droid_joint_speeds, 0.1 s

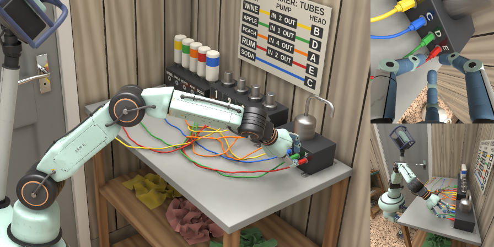R joints 41 29 62 51 49 -3, 661 -364 82, 73 2 -68, 36 -86 36, 26, tips 0 -21 146, 18 11 146, -18 11 146. Torso joints 25. Base. Camera -454 -1343 975, 51 71 -48, 82 -58 1

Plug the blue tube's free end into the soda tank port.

[-0.07, -0.26, 0.18, -0.12, 0.36, -0.13, 0.81, 0.000, 0.000, 0.000, 0.000, 0.000, 0.000, 0.000, 0.000, 0.000, 0.000, 0.000, 0.000, 0.00]
